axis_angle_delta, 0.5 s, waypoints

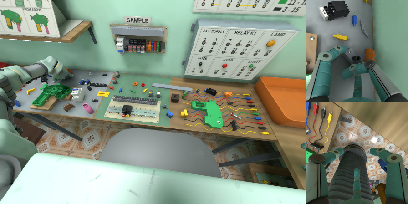R 199 -500 159, 0 0 -100, -100 0 0, 73, tips 0 -45 147, 38 22 147, -38 22 147. L 605 712 40, 45 57 -69, 57 41 71, 52, tips 0 -27 106, 33 -15 149, -34 -15 149. Base. Head 7 55. Camera 96 9 545, 57 7 -82, 12 -99 0

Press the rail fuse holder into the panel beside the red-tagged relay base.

right position: 0.0 0.0 0.0; rotation: 1.00 0.09 -0.04 0.1; gripper: 7.3; thumb: 0.0 0.0 0.0; index: 0.0 0.0 0.0; middle: 0.0 0.0 0.0
left position: -1.4 -2.3 3.5; rotation: 0.30 0.08 -0.95 2.4; gripper: 3.7; index: -1.6 0.2 -0.3; middle: 1.6 0.2 -0.3
base: 0.0 0.0 0.0
